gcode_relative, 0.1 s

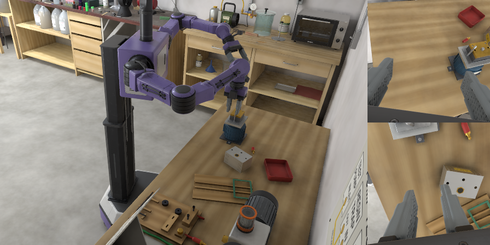R 512 -146 238, 1 0 -100, 95 -31 1, 34. L 524 262 333, 57 -51 -64, -66 -75 0, 94. Base. Camera 451 -1417 934, -11 84 -53, 98 17 6

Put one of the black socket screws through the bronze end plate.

T1 G91 G1 X-5.3 Y-22.8 Z1.0
